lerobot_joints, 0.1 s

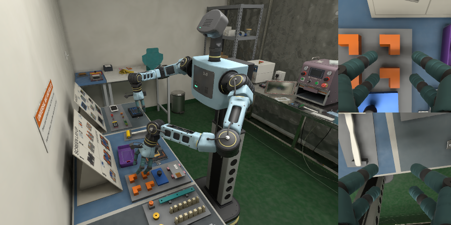R joints 34 66 -36 116 76 -102 138, 395 -310 145, -9 2 -100, -15 -99 0, 42, tips 19 -29 131, 19 29 131, -19 29 131, -19 -29 131. L joints 45 38 -61 100 39 -77 142, 540 156 70, 40 -3 -92, -2 -100 2, 44, tips 19 30 131, 19 -30 131, -19 -30 131, -19 30 131. Torso joints 787. Base. Camera 685 845 708, -36 -82 -45, -92 40 -1
{"right_j1.pos": 33.5, "right_j2.pos": 65.9, "right_j3.pos": -36.4, "right_j4.pos": 115.7, "right_j5.pos": 75.8, "right_j6.pos": -101.7, "right_j7.pos": 137.6, "right_grip.pos": 37, "right_thumb_x.pos": 18.6, "right_thumb_y.pos": -29.0, "right_thumb_z.pos": 130.7, "right_index_x.pos": 18.6, "right_index_y.pos": 29.0, "right_index_z.pos": 130.8, "right_middle_x.pos": -18.6, "right_middle_y.pos": 29.2, "right_middle_z.pos": 131.0, "right_ring_x.pos": -18.6, "right_ring_y.pos": -29.2, "right_ring_z.pos": 131.0, "left_j1.pos": 45.2, "left_j2.pos": 38.5, "left_j3.pos": -61.3, "left_j4.pos": 100.1, "left_j5.pos": 38.9, "left_j6.pos": -77.1, "left_j7.pos": 142.2, "left_grip.pos": 40, "left_thumb_x.pos": 18.6, "left_thumb_y.pos": 30.3, "left_thumb_z.pos": 131.2, "left_index_x.pos": 18.6, "left_index_y.pos": -30.4, "left_index_z.pos": 131.5, "left_middle_x.pos": -18.6, "left_middle_y.pos": -30.0, "left_middle_z.pos": 131.5, "left_ring_x.pos": -18.6, "left_ring_y.pos": 30.3, "left_ring_z.pos": 131.5, "t1.pos": 786.8, "forward.pos": 0.0, "left.pos": 0.0, "turn_left.pos": 0.0}

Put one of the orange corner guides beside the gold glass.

{"right_j1.pos": 33.5, "right_j2.pos": 65.9, "right_j3.pos": -36.5, "right_j4.pos": 115.7, "right_j5.pos": 75.8, "right_j6.pos": -101.7, "right_j7.pos": 137.7, "right_grip.pos": 38, "right_thumb_x.pos": 18.6, "right_thumb_y.pos": -30.0, "right_thumb_z.pos": 130.5, "right_index_x.pos": 18.6, "right_index_y.pos": 29.1, "right_index_z.pos": 130.7, "right_middle_x.pos": -18.6, "right_middle_y.pos": 29.5, "right_middle_z.pos": 131.0, "right_ring_x.pos": -18.6, "right_ring_y.pos": -29.6, "right_ring_z.pos": 130.9, "left_j1.pos": 44.0, "left_j2.pos": 39.6, "left_j3.pos": -62.0, "left_j4.pos": 101.0, "left_j5.pos": 36.0, "left_j6.pos": -76.2, "left_j7.pos": 143.4, "left_grip.pos": 40, "left_thumb_x.pos": 18.6, "left_thumb_y.pos": 31.1, "left_thumb_z.pos": 131.1, "left_index_x.pos": 18.6, "left_index_y.pos": -30.4, "left_index_z.pos": 131.4, "left_middle_x.pos": -18.6, "left_middle_y.pos": -30.1, "left_middle_z.pos": 131.4, "left_ring_x.pos": -18.6, "left_ring_y.pos": 30.4, "left_ring_z.pos": 131.4, "t1.pos": 786.8, "forward.pos": -0.1, "left.pos": 0.1, "turn_left.pos": 0.0}
